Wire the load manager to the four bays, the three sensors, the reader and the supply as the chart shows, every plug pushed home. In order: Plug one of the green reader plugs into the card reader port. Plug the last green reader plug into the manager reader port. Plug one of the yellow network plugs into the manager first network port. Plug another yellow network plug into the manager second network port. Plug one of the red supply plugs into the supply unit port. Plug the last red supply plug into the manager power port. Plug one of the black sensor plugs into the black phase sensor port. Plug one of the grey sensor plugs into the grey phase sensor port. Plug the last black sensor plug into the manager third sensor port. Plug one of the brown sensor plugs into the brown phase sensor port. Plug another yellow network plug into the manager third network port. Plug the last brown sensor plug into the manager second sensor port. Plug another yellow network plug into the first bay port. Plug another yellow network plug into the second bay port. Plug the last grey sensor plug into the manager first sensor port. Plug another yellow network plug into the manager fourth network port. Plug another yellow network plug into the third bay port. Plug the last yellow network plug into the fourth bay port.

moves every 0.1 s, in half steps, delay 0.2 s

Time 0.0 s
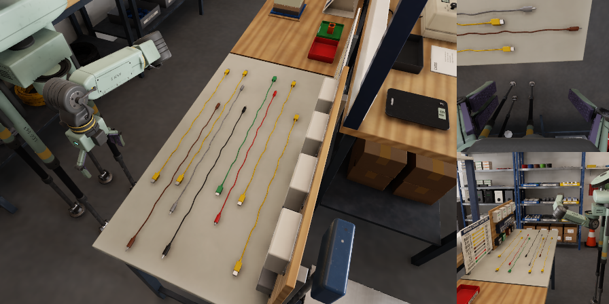C552 R404668375500600500457500410120e436630457

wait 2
R501500494498496504500
R503502488495490507500
R504504480492484509500
R508504471487476514500
R512504462485468520500
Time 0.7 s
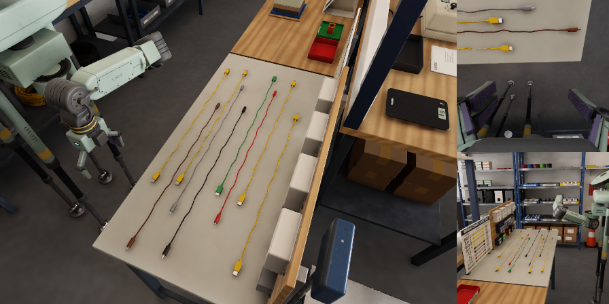C552 R405669374497600498462497408120e436631457

R517502455483462525500e505520513
R525500447481456529500e506524518
R534498441479448534500e506530518
R545498434477442538500e507538518
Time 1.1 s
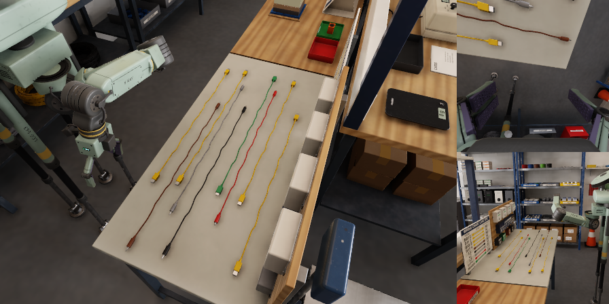C552 R408669365483597484488482402120e438636459

R558496431478436543500e508544521
R577494426474428550500e508548523
R599492427475422554500e505548524
R620494433475418559500e503554528
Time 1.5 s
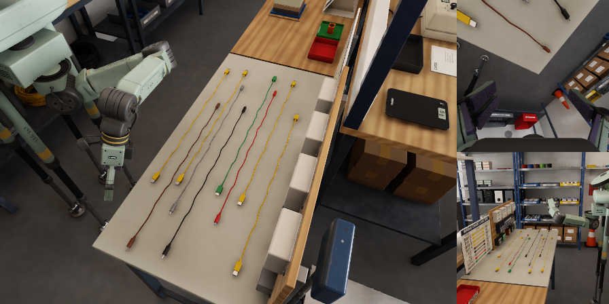C552 R418669350468585458538471412120e439644463

R642496441473412564500e502558525
R663500454470412570500e500558526
R668500467469414574500
R659488470465420577500e500548515
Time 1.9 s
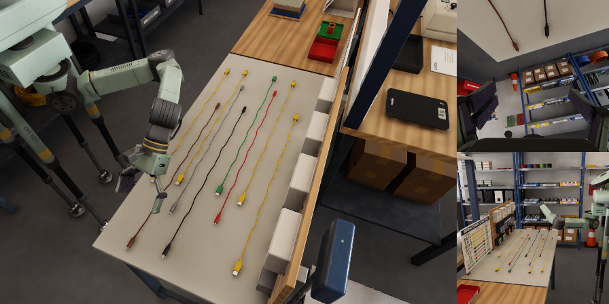C552 R446668337471560425590490457120e440656467

R625462462461432577500
R582424441454446578500
R534390421450462577500
R501368411450472577500
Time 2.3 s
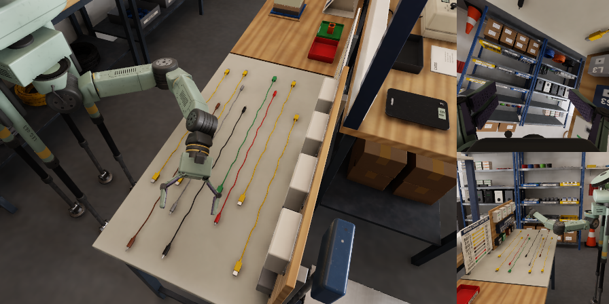C552 R476662328493526404591541505120e441664466

R488366415454478578500e506426444
R489378419459480580500
R501392422462476588500
R497418429468476586500
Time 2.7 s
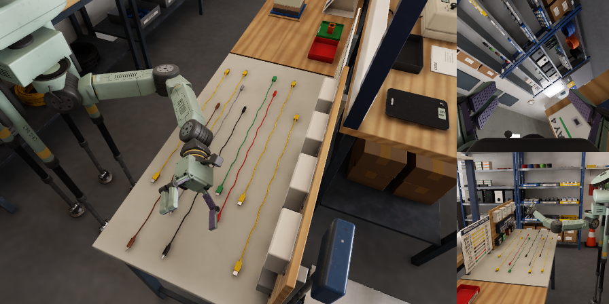C552 R477637311507494400554584498120e442654454

R499450441475476585500e495456435
R495472446481476585500e492460438
R487494449485474587500e488460436
R478516454491474583500
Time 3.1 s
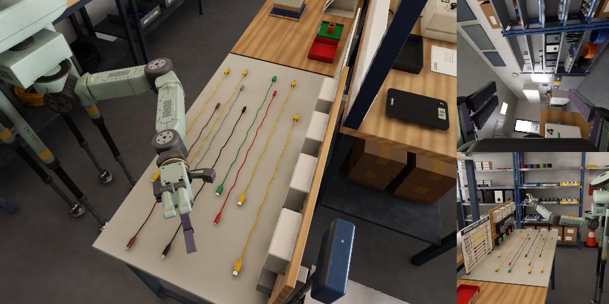C552 R477621297532485407493598482120e441644440

R471536461497472584500e479456437
R473556471502468581500e475456435
R484574482507460581500e472458434
R503586497508448579500e466458427
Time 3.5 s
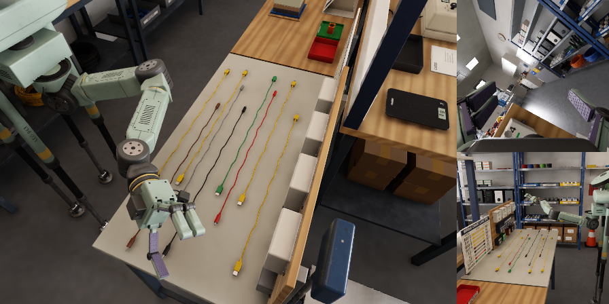C552 R473626288553507416442576469120e437636427

R522588514507438575500e462466425
R527582529506432572500e459470424
R518570538506430563500e456474429
R504552541503432554500e457480432
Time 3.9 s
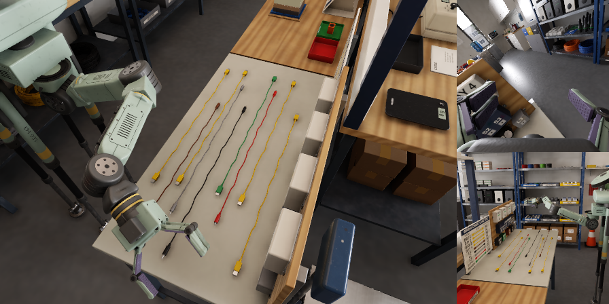C552 R476645288567546442426536443120e430629412

R495542537499436543500e459486437
R492536534498438536500e461492442
R493528527498444525500e464500446
R494522524497448518500e467504451
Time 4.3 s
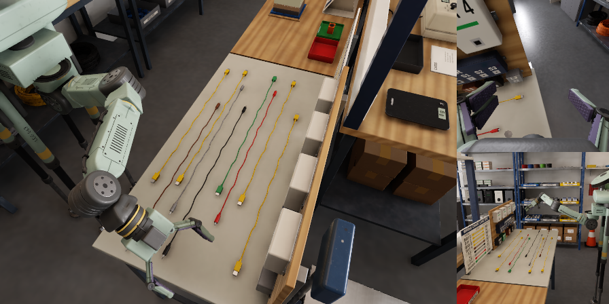C552 R477656297565571475453512412120e422626399

R494518519495454513500e470506457
R493512517496458509500e469506461
R492508514495464507500e475504468
R490504513496468505500e477504473
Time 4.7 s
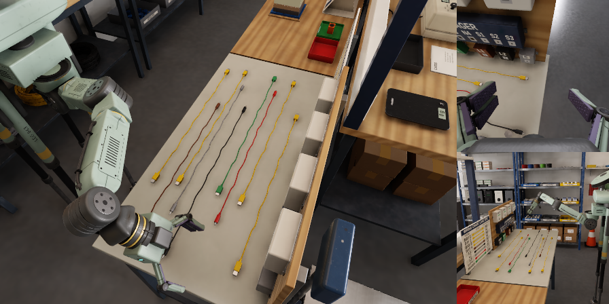C552 R475661302560580496487504401120e415627390

R493502512497472503500e480504476
R492500508497480503500e485502479
R493500506497484501500
R495500502500490500500
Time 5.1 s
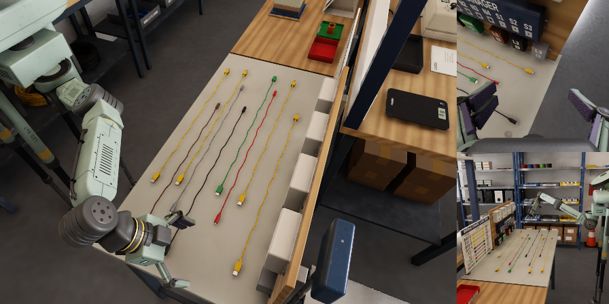C552 R473662304558581507510501401120e411627385

R499500502500496500500
hold
hold
hold
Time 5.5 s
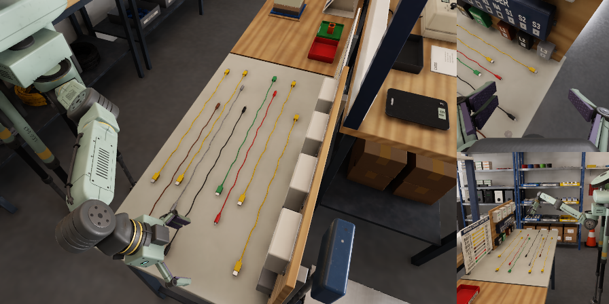C552 R473662305557582509516500401120e410628384

hold
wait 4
R496504509499508502460
R492508518500516504460e542486555
R491510531500524504460e559490577
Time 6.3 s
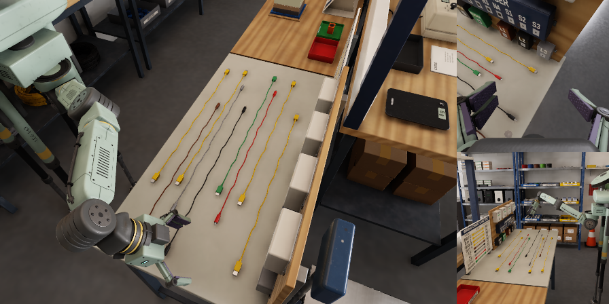C552 R472662305557582509515500401120e412627386

R487514536499532506460e563494588
R485516539501534507460e558502590
R483514540501536509460e553512585
R483516540501536509460e550522582
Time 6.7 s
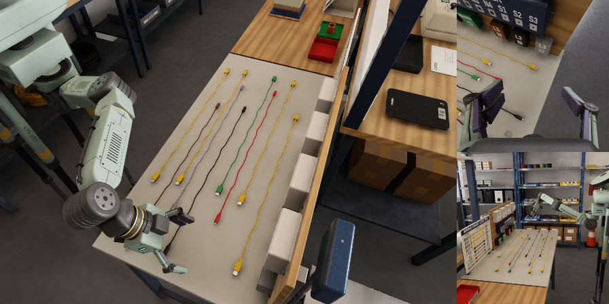C552 R470664311555584498496500400094e424625403

R485516541501536507466e546532576
R485516541503536508500e541540567
R483516540503536508500e535544565
R485516541503536508500
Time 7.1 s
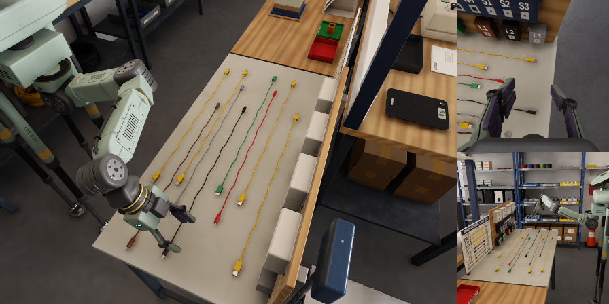C552 R466667320548586484469500405057e434631420

R485516541504536506500
R483516540506536507500
R482516542506536507500
R483516540504534506500
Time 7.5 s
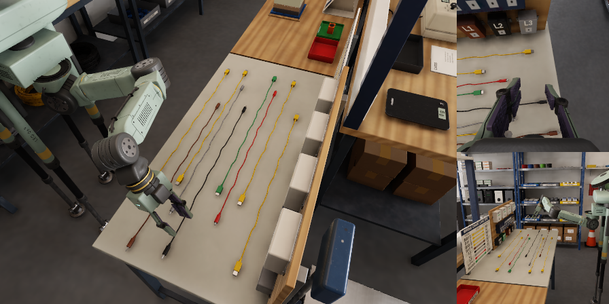C552 R463670329539589474445500417046e439637434

R483516540504536506500
R483516540506536507500e506520548
R485516541507536505500e503514545
R484514539507534505500e503520538
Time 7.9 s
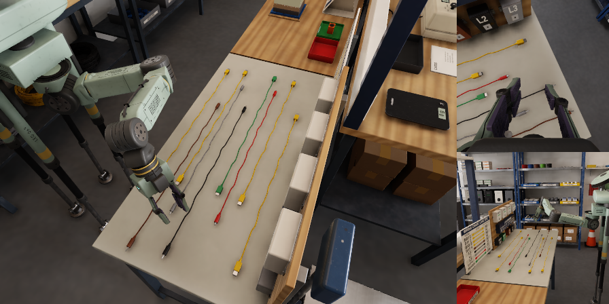C552 R459674338527591468425500434046e441643445

R485512535505530504500e503524534
R488512528505524504500e501516522
R494508519504516502500
R496504509502508501500
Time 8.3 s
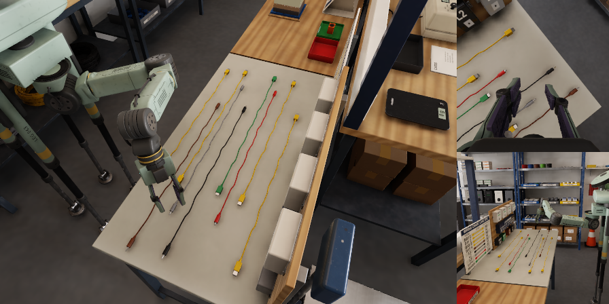C552 R455676346517593467411500454046e441647453

hold
hold
hold
B503501501
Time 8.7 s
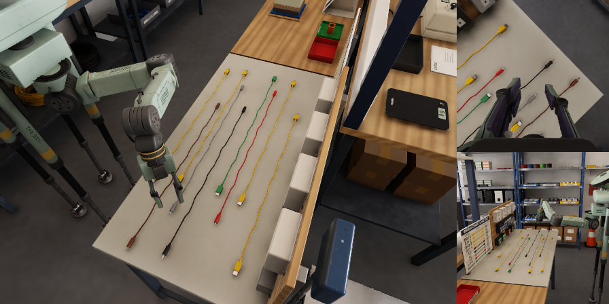C552 R455677348515593467409500459046e441647454

B514504502
B528509504
B541514506
B551517508
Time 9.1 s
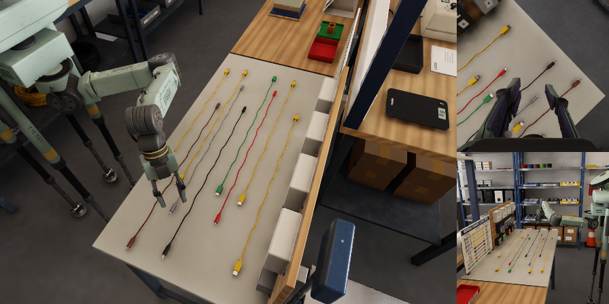C552 R461677348515593467409500458046e447647454

B555519509
B556519510
B550517508
B542514507
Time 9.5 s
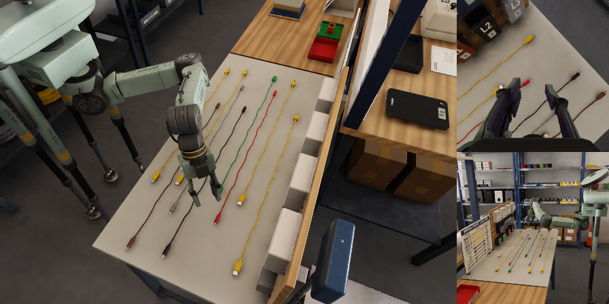C552 R488678349516593468410500455046e471647455

B529510505
B515505503
hold
hold
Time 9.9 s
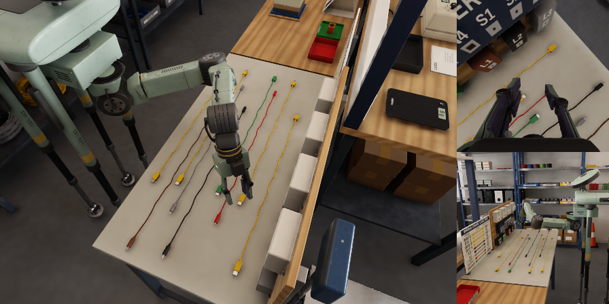C552 R505678350516593468411499454046e486647456

hold
hold
hold
hold
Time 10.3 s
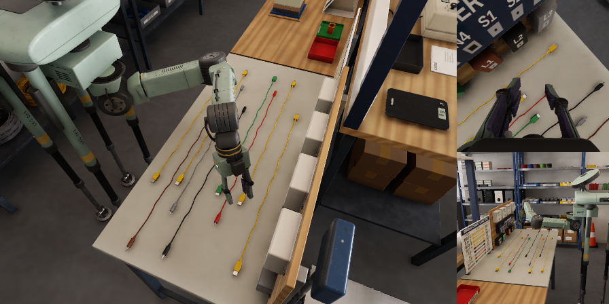C552 R504677350516593468411500454046e485647456

R495504511502508501500
R491508522504516502500
R484512532504524502500
R479514539506530502500
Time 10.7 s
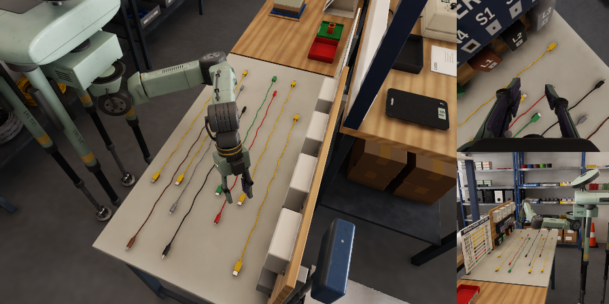C552 R503678353514594468409500459046e485648458

R479516545507534503500
R478516547508536501500
R478518547508536501500e493512532
R478518547508534501500
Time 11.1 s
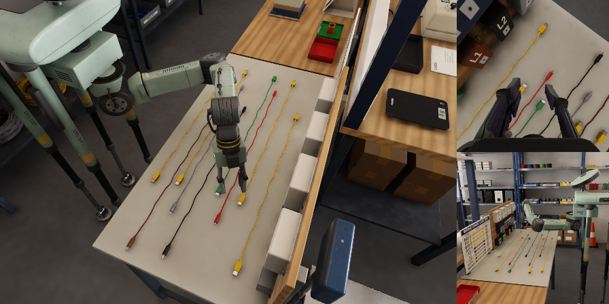C552 R499681362506595470402500483046e485653465

R480520546508534501500
R479524543508534501500
R481532540509534499500
R483538534507534499500
